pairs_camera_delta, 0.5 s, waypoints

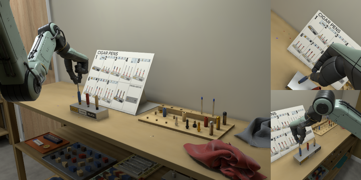R -270 -47 1220, 8 95 29, 61 -27 74, 0, tips 19 46 149, 22 65 151, 8 54 77, -13 52 68. Camera 414, -4 -97 -26

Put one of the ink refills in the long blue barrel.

position x=+1 y=+28 z=+6 grip=+1 thumb thumb_x=+2 thumb_y=+7 thumb_z=-2 index index_x=+1 index_y=-8 index_z=-2 middle middle_x=+0 middle_y=+0 middle_z=+0 ring ring_x=+0 ring_y=-1 ring_z=+1
